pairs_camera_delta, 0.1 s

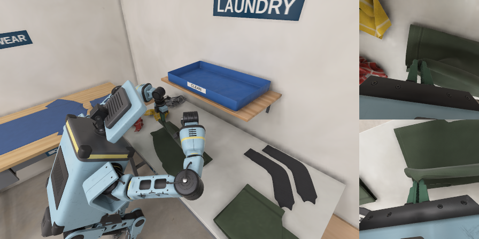R 70 158 969, 8 78 62, -61 -45 65, 4. L -122 -5 1274, 7 80 60, 60 45 -67, 9. Base. Camera 860, -6 -80 -59

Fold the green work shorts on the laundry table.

R: position x=-11 y=+15 z=-2 rotation rx=-5.3 ry=-3.4 rz=+5.1 grip=+2 | L: position x=-5 y=+7 z=+1 rotation rx=-4.3 ry=-3.4 rz=+5.1 grip=-4 | base forward=+0 left=+0 turn_left=+0.0
